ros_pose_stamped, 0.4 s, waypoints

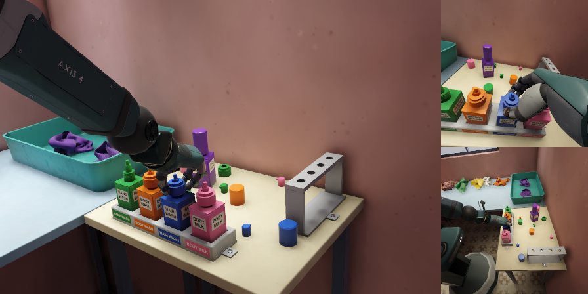R 509 154 915, 15 46 -87, 95 -31 0, 30, tips 14 23 124, 24 68 125, 7 69 124. Base. Camera 8 -395 1269, 71 61 -35, 63 -78 -7
pose: {position: {x: 0.5088, y: 0.1542, z: 0.9154}, orientation: {x: -0.782, y: -0.571, z: -0.203, w: 0.146}}
gripper: {position: 0.0296}
thumb: {thumb_x: 0.0138, thumb_y: 0.0235, thumb_z: 0.1243}
index: {index_x: 0.0241, index_y: 0.0675, index_z: 0.1253}
middle: {middle_x: 0.0066, middle_y: 0.0686, middle_z: 0.1244}
base: {forward: 0.0000, left: 0.0000, turn_left: 0.000}

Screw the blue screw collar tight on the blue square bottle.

pose: {position: {x: 0.5089, y: 0.1533, z: 0.9143}, orientation: {x: -0.792, y: -0.540, z: -0.234, w: 0.161}}
gripper: {position: 0.0144}
thumb: {thumb_x: 0.0178, thumb_y: 0.0375, thumb_z: 0.1213}
index: {index_x: 0.0227, index_y: 0.0619, index_z: 0.1241}
middle: {middle_x: 0.0065, middle_y: 0.0621, middle_z: 0.1231}
base: {forward: 0.0001, left: 0.0000, turn_left: 0.000}
